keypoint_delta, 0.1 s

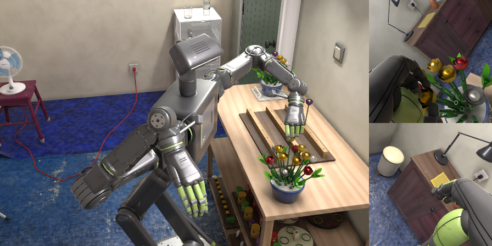R 4 715 766, -1 100 0, 57 0 -82, 96, tips 15 -12 123, 21 106 124, 4 106 125, -13 107 122, -28 104 102. L 410 900 1289, 1 97 -24, 31 23 92, 15, tips 16 -25 107, 17 -65 108, 6 -43 73, -10 -40 65, -21 -39 58. Base. Camera 1149, -1 53 85, 100 2 0

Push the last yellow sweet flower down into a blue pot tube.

R500500500t500500500 L501501500498498496501500505t500500500i500502499m500500500r500500500l500500500
